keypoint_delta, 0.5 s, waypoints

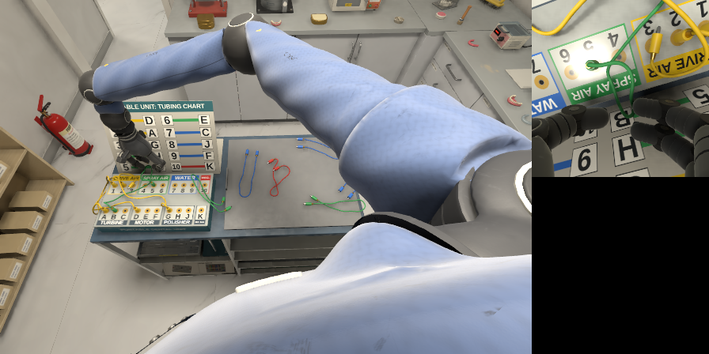R -444 806 539, 0 100 0, -94 0 35, 25, tips 0 -24 159, 15 23 160, -15 23 160. Base. Head -25 58. Camera 900, 0 85 52, 100 0 0

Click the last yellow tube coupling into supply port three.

R481477497496500502504499497t500500500i500500500m500500500 B500500500 E501500
